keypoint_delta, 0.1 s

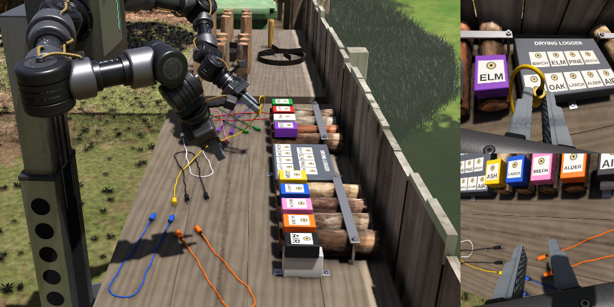R -30 558 1237, 36 85 39, 26 31 -91, 27. L 89 668 1835, 75 58 -31, -37 0 -93, 12. Base. Camera 1701, 0 42 91, 100 0 0

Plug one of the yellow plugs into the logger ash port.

R500500500 L538510488505500511496500489 B500500500
